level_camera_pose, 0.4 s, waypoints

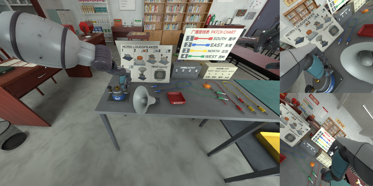R 461 129 348, 19 91 38, 1 -39 92, 40, tips 22 17 145, 22 99 147, 9 54 93. L -95 374 487, 0 100 -1, -39 -1 -92, 14, tips 23 -41 153, 31 -75 154, 5 -75 154. Base. Camera 1273, 0 66 75, 100 0 0
R615532337519591538501461592040t500500500i500500500m500500500 L476594372500600499461499408014t500500500i500500500m500500500 B500500500

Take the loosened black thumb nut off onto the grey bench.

Rt499500500i499500499m500500501 L476593372500600500534500406000t505469488i498520492m501510496
